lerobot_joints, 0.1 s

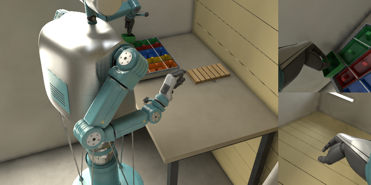R joints -48 -1 11 139 -5 35 15, 307 -268 291, 99 1 -11, 11 0 99, 11, tips 15 28 125, 15 65 126, 6 43 74. L joints 62 35 -45 62 24 -100 72, 567 428 139, -22 -6 -97, -39 -91 15, 2, tips 16 -34 124, 16 -57 126, 7 -45 63. Torso joints 356. Base. Camera -558 -1008 1107, 50 60 -62, 75 -66 -3
{"right_j1.pos": -47.6, "right_j2.pos": -1.2, "right_j3.pos": 11.4, "right_j4.pos": 139.4, "right_j5.pos": -4.6, "right_j6.pos": 34.6, "right_j7.pos": 15.4, "right_grip.pos": 12, "right_thumb_x.pos": 15.4, "right_thumb_y.pos": 28.1, "right_thumb_z.pos": 124.7, "right_index_x.pos": 15.3, "right_index_y.pos": 65.2, "right_index_z.pos": 125.5, "right_middle_x.pos": 6.4, "right_middle_y.pos": 43.1, "right_middle_z.pos": 74.2, "left_j1.pos": 61.8, "left_j2.pos": 34.8, "left_j3.pos": -44.7, "left_j4.pos": 62.0, "left_j5.pos": 24.5, "left_j6.pos": -99.6, "left_j7.pos": 72.5, "left_grip.pos": 2, "left_thumb_x.pos": 15.9, "left_thumb_y.pos": -34.4, "left_thumb_z.pos": 124.3, "left_index_x.pos": 15.8, "left_index_y.pos": -57.5, "left_index_z.pos": 125.9, "left_middle_x.pos": 6.9, "left_middle_y.pos": -45.0, "left_middle_z.pos": 62.8, "t1.pos": 356.5, "forward.pos": 0.0, "left.pos": 0.0, "turn_left.pos": 0.0}

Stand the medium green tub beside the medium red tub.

{"right_j1.pos": -47.7, "right_j2.pos": -1.2, "right_j3.pos": 11.4, "right_j4.pos": 139.5, "right_j5.pos": -4.6, "right_j6.pos": 34.6, "right_j7.pos": 15.3, "right_grip.pos": 12, "right_thumb_x.pos": 15.5, "right_thumb_y.pos": 27.9, "right_thumb_z.pos": 124.7, "right_index_x.pos": 15.3, "right_index_y.pos": 65.0, "right_index_z.pos": 125.5, "right_middle_x.pos": 6.4, "right_middle_y.pos": 43.4, "right_middle_z.pos": 73.5, "left_j1.pos": 61.9, "left_j2.pos": 34.8, "left_j3.pos": -44.8, "left_j4.pos": 61.9, "left_j5.pos": 24.4, "left_j6.pos": -99.7, "left_j7.pos": 72.4, "left_grip.pos": 0, "left_thumb_x.pos": 16.8, "left_thumb_y.pos": -44.8, "left_thumb_z.pos": 120.7, "left_index_x.pos": 17.6, "left_index_y.pos": -46.3, "left_index_z.pos": 121.7, "left_middle_x.pos": 6.9, "left_middle_y.pos": -45.1, "left_middle_z.pos": 62.9, "t1.pos": 356.5, "forward.pos": 0.0, "left.pos": -3.0, "turn_left.pos": 0.9}
